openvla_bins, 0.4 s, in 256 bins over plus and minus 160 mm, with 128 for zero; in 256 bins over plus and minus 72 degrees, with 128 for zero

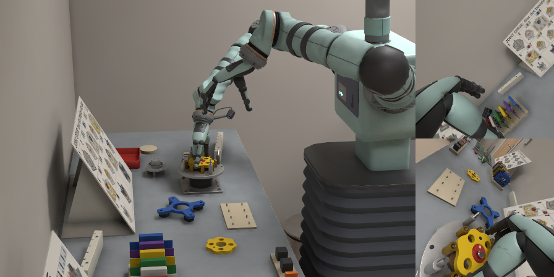R -20 66 2095, 0 94 34, -32 32 -89, 58, tips 13 -9 103, 13 86 105, 5 37 62. L 42 -68 1533, -1 94 34, 99 -3 11, 81, tips 13 10 103, 18 -89 104, 3 -90 105. Base. Camera 859, 0 -94 -34

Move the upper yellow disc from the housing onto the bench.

128 128 128 128 128 128 157 127 134 129 127 124 129 128 128 128 128 128 128 128 128 128 255 128 128 128 128 128 128 128 128 128 128 128 128
